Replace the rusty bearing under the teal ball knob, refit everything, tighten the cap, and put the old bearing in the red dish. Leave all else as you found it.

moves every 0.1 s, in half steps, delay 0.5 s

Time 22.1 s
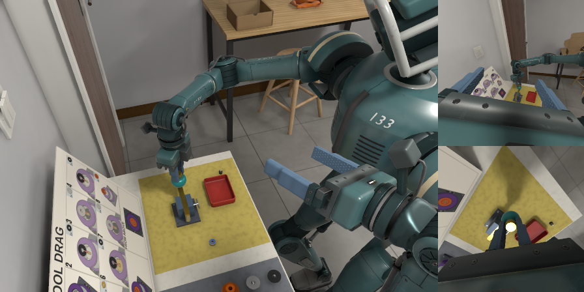C544 R466685417499600501525499597022e501644481 L526594344433511574571538559110e563663301

R498500500500384500500
R498500500500384500500
R498500500498384500500
R498500500498382500500
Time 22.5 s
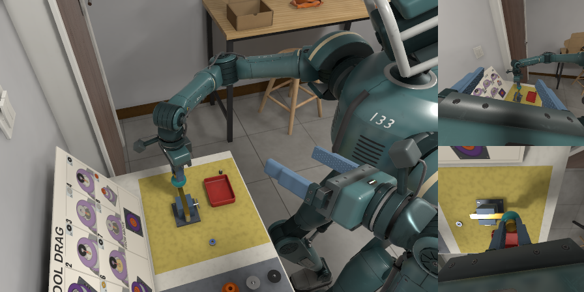C544 R466685417498600501444498583022e501641482 L526594344433511574571538559110e563663301

R498500498500384500500
R498500498500384500500
R498500498498384500500
R500500498498384500500
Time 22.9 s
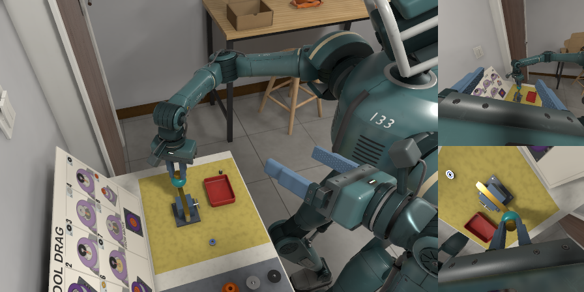C544 R466685417498600500401498515022e501640483 L526594344433511574571538559110e563663301

R500500498498384500500
R500500498498384500500
R500500498498384500500
R502500498498384500500
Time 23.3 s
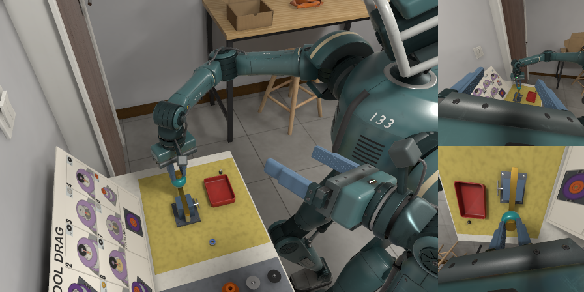C544 R466685417498600500423499437022e500638483 L526594345433511574571538559110e563663301

R502500498498386500500
R502500498498402500500
R502500498498426500500
R502500498498456498500
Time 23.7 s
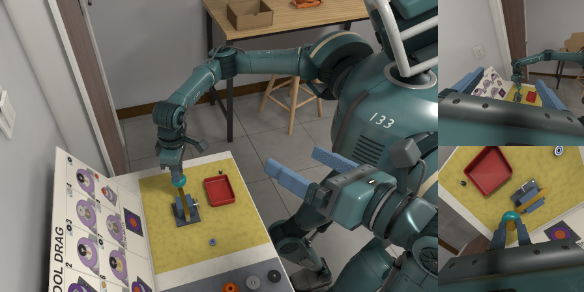C544 R466685417499600499494499400022e500637483 L526594344433511574571538559110e563663301

hold
hold
hold
R502500498500500500510
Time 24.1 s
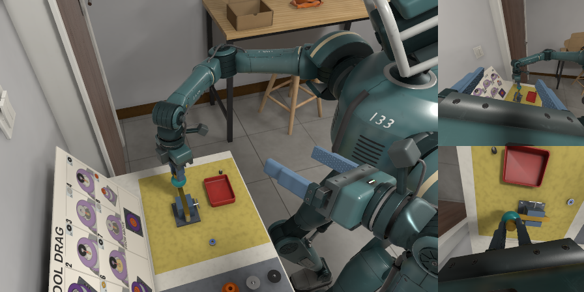C544 R466685417499600500563500422022e500635483 L526594344433511574571538559110e563663301

R502500498500500500509
hold
hold
R500500502500522498500
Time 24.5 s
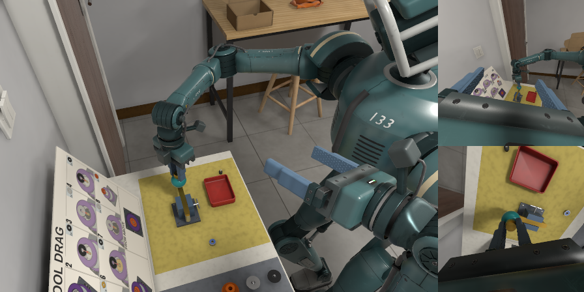C544 R466685417500600499573500432022e500635483 L526594344433511574571538559110e563663301

R500500500500566500500
R500500500500602500500
R500500500500616500500
R500500502500616500500
